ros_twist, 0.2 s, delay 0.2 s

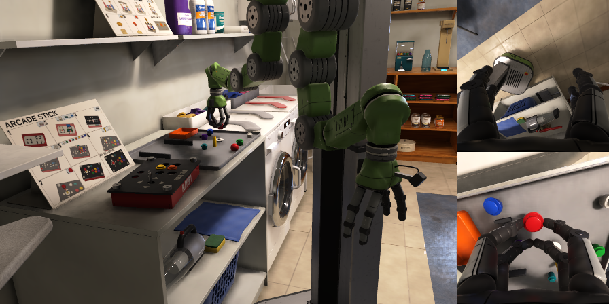R 156 -690 63, 0 0 -100, -67 74 0, 28, tips 18 -21 147, 18 23 147, -18 7 142, -18 -7 142. L 85 437 76, 0 0 -100, 92 39 0, 126, tips 18 74 147, 18 -74 147, -18 -74 147, -18 74 147. Base. Camera 568 1067 477, -24 -93 -29, -96 27 -5

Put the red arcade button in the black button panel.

right_twist: {linear: {x: 0.154, y: 0.245, z: 0.015}, angular: {x: 0.00, y: 0.00, z: 0.00}}
right_gripper: {position: 0.014}
right_thumb: {thumb_x: 0.000, thumb_y: 0.000, thumb_z: 0.000}
right_index: {index_x: 0.000, index_y: 0.000, index_z: 0.000}
right_middle: {middle_x: 0.000, middle_y: 0.000, middle_z: 0.000}
right_ring: {ring_x: 0.000, ring_y: 0.000, ring_z: 0.000}
left_twist: {linear: {x: 0.002, y: 0.002, z: -0.001}, angular: {x: 0.00, y: 0.00, z: 0.00}}
left_gripper: {position: 0.126}
left_thumb: {thumb_x: 0.000, thumb_y: 0.000, thumb_z: 0.000}
left_index: {index_x: 0.000, index_y: 0.000, index_z: 0.000}
left_middle: {middle_x: 0.000, middle_y: 0.000, middle_z: 0.000}
left_ring: {ring_x: 0.000, ring_y: 0.000, ring_z: 0.000}
cmd_vel: {linear: {x: 0.000, y: 0.000}, angular: {z: 0.00}}
